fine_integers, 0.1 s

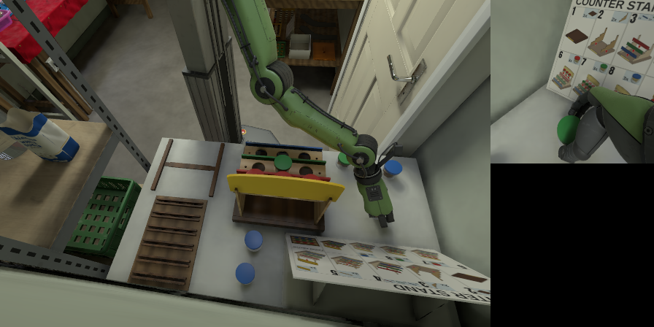R 601 -420 51, 35 24 -91, 36 -93 -10, 56, tips 15 11 124, 24 81 125, 6 82 125, -10 40 66. Base. Camera 336 -775 741, -21 48 -85, 95 31 -6
60072,-41996,5133,-28631,-5103,-5886,5581,1478,1108,12437,2419,8146,12541,637,8232,12546,-983,4008,6574,0,0,0

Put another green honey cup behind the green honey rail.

60044,-42018,5125,-28675,-5087,-5881,4598,1478,1608,12437,2420,7646,12541,637,7732,12546,-981,4008,6583,0,0,4
